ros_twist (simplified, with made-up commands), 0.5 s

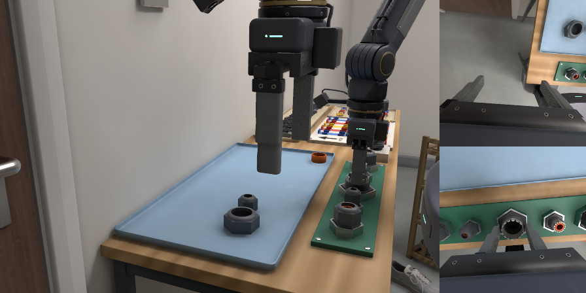R 302 -19 876, 1 1 -100, 1 -100 -1, 50. L 341 413 1050, 0 0 -100, 0 -100 0, 110. Base. Camera 240 806 1164, 39 -88 -28, -91 -41 -1

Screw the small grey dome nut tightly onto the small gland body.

right_twist: {linear: {x: 0.014, y: 0.012, z: 0.038}, angular: {x: 0.00, y: 0.01, z: 0.04}}
right_gripper: {position: 0.050}
left_twist: {linear: {x: 0.000, y: 0.000, z: 0.000}, angular: {x: 0.00, y: 0.00, z: 0.00}}
left_gripper: {position: 0.110}
cmd_vel: {linear: {x: 0.000, y: 0.000}, angular: {z: 0.000}}
